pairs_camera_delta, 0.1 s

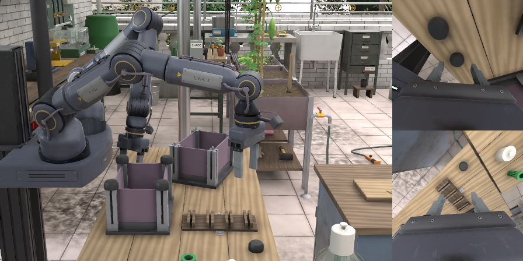R 132 101 1265, 0 96 29, -59 24 -77, 66. L -237 139 1697, -15 98 8, 81 17 -57, 66. Base. Camera 673, 0 -96 -29

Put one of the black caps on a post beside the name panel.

R: position x=+0 y=+0 z=+0 | L: position x=+0 y=+3 z=+1 | base forward=+0 left=+0 turn_left=+0.0
